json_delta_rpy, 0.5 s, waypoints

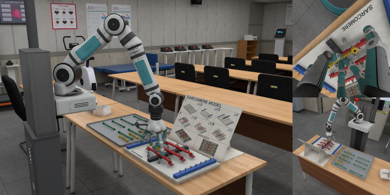R 408 -289 806, 0 1 -100, 100 7 0, 6, tips 0 -10 145, 89 -29 145, 6 9 146, -6 10 145, -90 -29 145. Base. Camera -332 -1440 1404, 50 83 -24, 86 -51 -1

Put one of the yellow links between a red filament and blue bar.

{"arm": {"position": {"x": 19.0, "y": -122.8, "z": -2.1}, "rotation": {"roll": -0.7, "pitch": 0.0, "yaw": -0.5}, "grip": 0.06, "thumb": {"thumb_x": 0.0, "thumb_y": 24.9, "thumb_z": -19.0}, "index": {"index_x": -0.1, "index_y": 0.1, "index_z": 0.1}, "middle": {"middle_x": -12.0, "middle_y": -22.0, "middle_z": -18.0}, "ring": {"ring_x": 11.8, "ring_y": -18.0, "ring_z": -13.9}, "little": {"little_x": 1.0, "little_y": 0.0, "little_z": 0.0}}, "base": {"forward": 0.0, "left": -0.1, "turn_left": 0.0}}
